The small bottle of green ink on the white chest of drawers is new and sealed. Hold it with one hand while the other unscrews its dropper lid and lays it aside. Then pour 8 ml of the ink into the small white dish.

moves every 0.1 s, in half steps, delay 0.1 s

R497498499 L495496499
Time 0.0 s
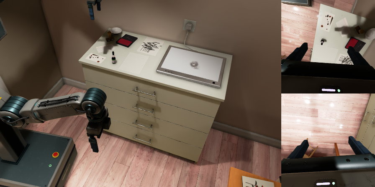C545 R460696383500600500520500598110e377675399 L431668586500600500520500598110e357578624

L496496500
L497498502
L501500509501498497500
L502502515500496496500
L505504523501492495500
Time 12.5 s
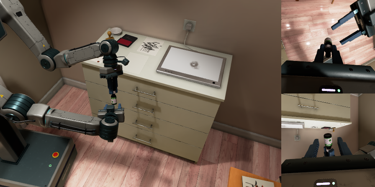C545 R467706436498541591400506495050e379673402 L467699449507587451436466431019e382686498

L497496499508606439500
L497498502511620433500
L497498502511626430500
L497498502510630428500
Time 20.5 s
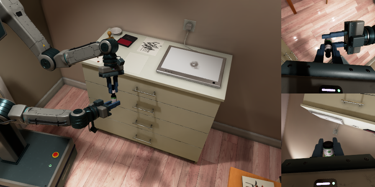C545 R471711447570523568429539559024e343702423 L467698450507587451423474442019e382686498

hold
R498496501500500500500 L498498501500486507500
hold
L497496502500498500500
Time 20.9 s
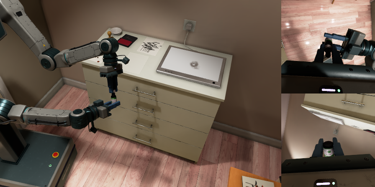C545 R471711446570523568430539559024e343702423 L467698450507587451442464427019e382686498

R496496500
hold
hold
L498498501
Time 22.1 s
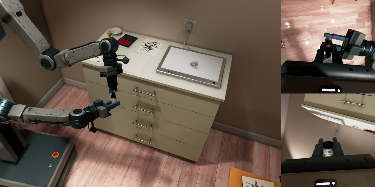C545 R471711447570523568430539559024e343703423 L467698450507587451442464427019e382686498

hold
hold
hold
hold
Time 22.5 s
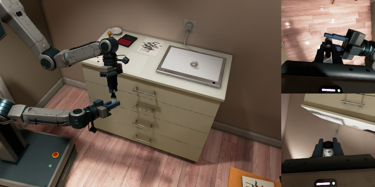C545 R471711447570523568430539559024e343703423 L467698450507587451442464427019e382686498

hold
hold
hold
hold
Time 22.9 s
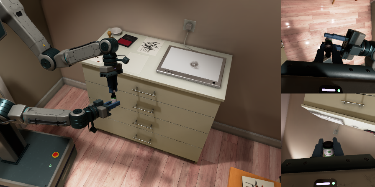C545 R471711447570523568430539559024e343703423 L467698450507587451442464427019e382686498

hold
hold
hold
hold
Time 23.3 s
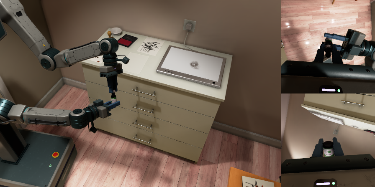C545 R471711447570523568430539559024e343703423 L467698450507587451442464427019e382686498

hold
hold
hold
hold
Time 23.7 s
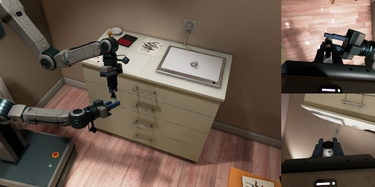C545 R471711447570523568430539559024e343703423 L467698450507587451442464427019e382686498

hold
hold
hold
hold
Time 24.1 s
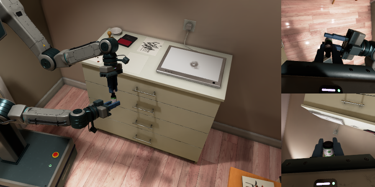C545 R471711447570523568430539559024e343703423 L467698450507587451442464427019e382686498

hold
hold
hold
hold
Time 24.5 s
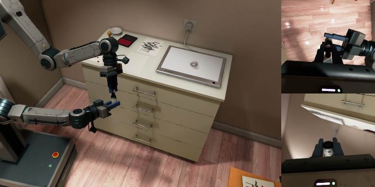C545 R471711447570523568430539559024e343703423 L467698450507587451442464427019e382686498

hold
hold
hold
hold
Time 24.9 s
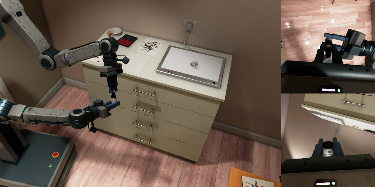C545 R471711447570523568430539559024e343703423 L467698450507587451442464427019e382686498

hold
hold
hold
hold
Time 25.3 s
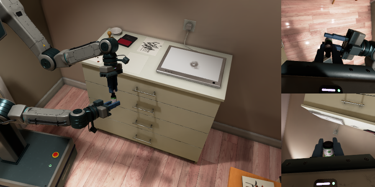C545 R471711447570523568430539559024e343703423 L467698450507587451442464427019e382686498

hold
hold
hold
hold
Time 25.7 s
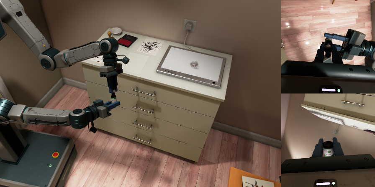C545 R471711447570523568430539559024e343703423 L467698450507587451442464427019e382686498

hold
hold
hold
hold
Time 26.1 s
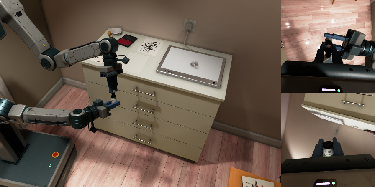C545 R471711447570523568430539559024e343703423 L467698450507587451442464427019e382686498

hold
hold
hold
hold
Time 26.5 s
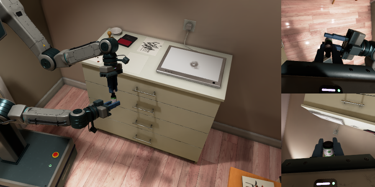C545 R471711447570523568430539559024e343703423 L467698450507587451442464427019e382686498

hold
hold
hold
hold
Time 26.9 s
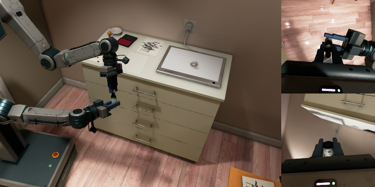C545 R471711447570523568430539559024e343703423 L467698450507587451442464427019e382686498

hold
hold
hold
hold
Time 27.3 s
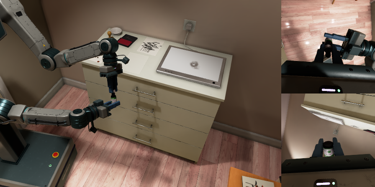C545 R471711447570523568430539559024e343703423 L467698450507587451442464427019e382686498

hold
hold
hold
hold
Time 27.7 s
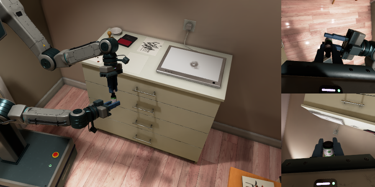C545 R471711447570523568430539559024e343703423 L467698450507587451442464427019e382686498

hold
hold
hold
hold
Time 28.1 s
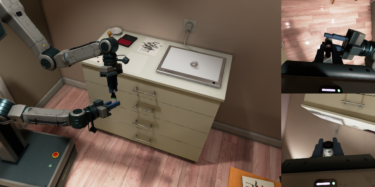C545 R471711447570523568430539559024e343703423 L467698450507587451442464427019e382686498

hold
hold
hold
hold
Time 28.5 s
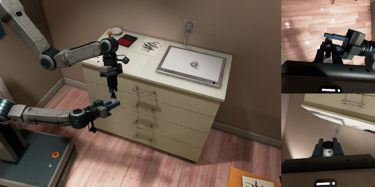C545 R471711447570523568430539559024e343703423 L467698450507587451442464427019e382686498

hold
hold
hold
hold
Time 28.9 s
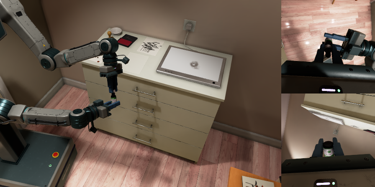C545 R471711447570523568430539559024e343703423 L467698450507587451442464427019e382686498

hold
hold
hold
hold
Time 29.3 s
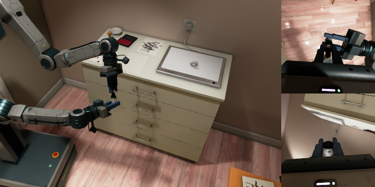C545 R471711447570523568430539559024e343703423 L467698450507587451442464427019e382686498

hold
hold
hold
hold
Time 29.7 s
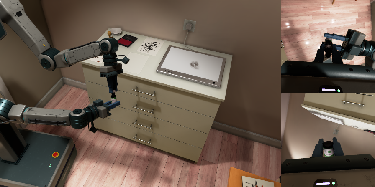C545 R471711447570523568430539559024e343703423 L467698450507587451442464427019e382686498

hold
hold
hold
hold
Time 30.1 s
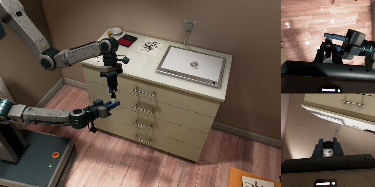C545 R471711447570523568430539559024e343703423 L467698450507587451442464427019e382686498

hold
hold
hold
hold
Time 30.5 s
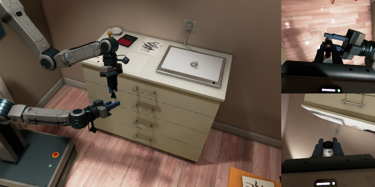C545 R471711447570523568430539559024e343703423 L467698450507587451442464427019e382686498

hold
hold
hold
hold
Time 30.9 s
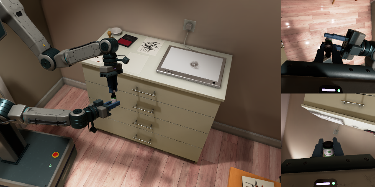C545 R471711447570523568430539559024e343703423 L467698450507587451442464427019e382686498

hold
hold
R499500498 L498490504
R499506494 L496482509
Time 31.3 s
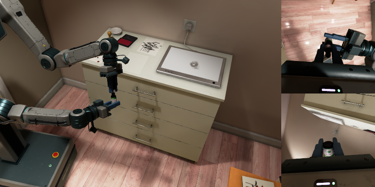C545 R471711447570523568430539559024e343703423 L467698450507587451442464427019e382686498

R499514491 L496468516
R499520487 L495460522
R499522487 L495454526
R499522487 L497456530
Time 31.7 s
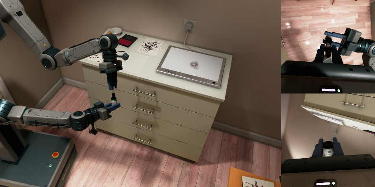C545 R471714445570523568430539559024e343703422 L466693453507587451442464427019e383686499

R498516489 L508476544501498497500
R498510492 L523500561500494493500
R498506497 L539528579500492488500
L551548595500490484500
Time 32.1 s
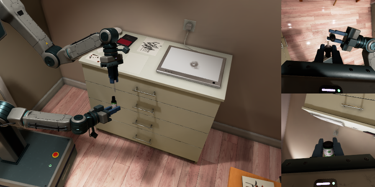C545 R471717443570523568430539559024e343703420 L468690460510587452443465426019e385686503

L556562604500492481500
R499500505501498502500 L557564608499492479500
R500500519505494504500 L555562609498494478500
R503502536510490505500 L553562610498496478500
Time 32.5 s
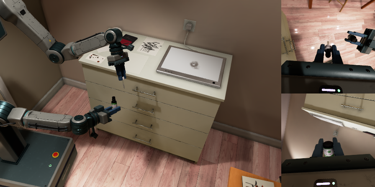C545 R471718443570523568429539559024e343703419 L478700476521585452443471423019e385690517

R504502553514486508500 L554560612499496475500
R507504566516482511500 L554558612498498473500
R509502572517480513500 L555556614495500473500
R505504574518480515500 L555552614494500471500
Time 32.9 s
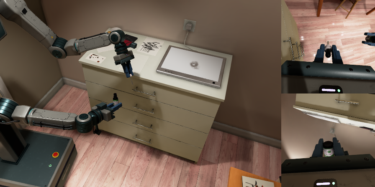C545 R473719452563521575423531556024e347700421 L487710494533581451441478423019e384693533

R505502574520480514500 L555550614493500469500
R504502572520480514500 L555548614492500467500
R506502571519478512500 L557546613491498466500
R506502571519478512500 L557546613491496466500
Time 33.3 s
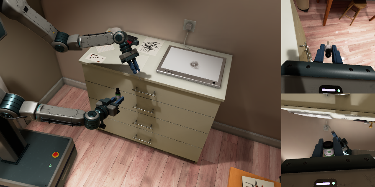C545 R474720464552517584415519549024e355696424 L496719513545572448437484424019e382692548

R506502571517478513500 L560544614490492464500
R507502569517480513500 L558544615492488463500
R504500561516482511500 L556546616493480465500
R502498546512488509500 L551550612494476466500
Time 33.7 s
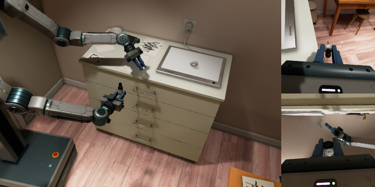C545 R476721476541511591409508540024e365688426 L506727531560559446438492422019e382690558

R499496526508492505500 L540556593498478473500
R497496511504496502500 L527560568500482481500
L514552538500488488500
L505542516
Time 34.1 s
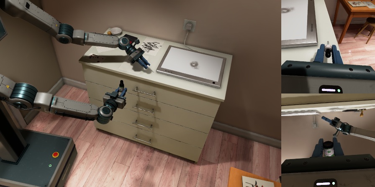C545 R476721481536508593407503536024e372681426 L513737546574548452446499416019e385686561

L499524503
hold
hold
hold
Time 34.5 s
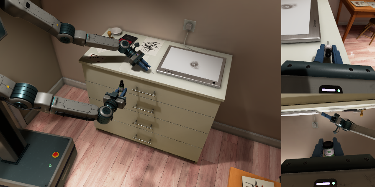C545 R476721481536508593407503536024e372681426 L514742547575547454448500415019e388685560

R495494499
hold
hold
hold
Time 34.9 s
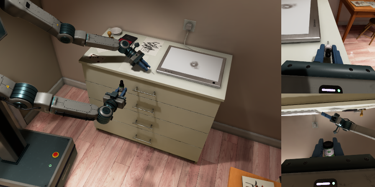C545 R476721481536508593407503536024e372681426 L514742547575547454448500415019e388685560

hold
hold
R493494497 L495492496
hold
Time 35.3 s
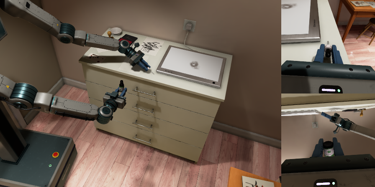C545 R476721481536508593407503536024e372681426 L514742547575547454448500415019e388685560

hold
hold
hold
hold
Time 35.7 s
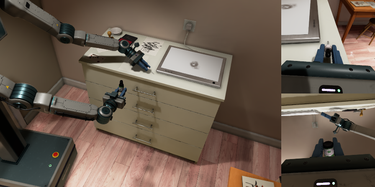C545 R476721481536508593407503536024e371682426 L514741547575547454448500415019e387685560

L497500499500500500509
R496496498 L497504499
L496508498
L496510498502498499500
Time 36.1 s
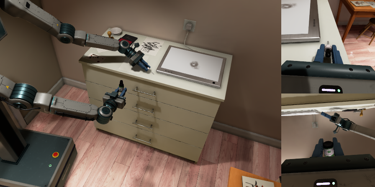C545 R476721481536508593407503536024e372682426 L514742547575547454448499415019e388685560

L498512497
L498516497501500502509
L501516497501500502500
L501512497501500502512
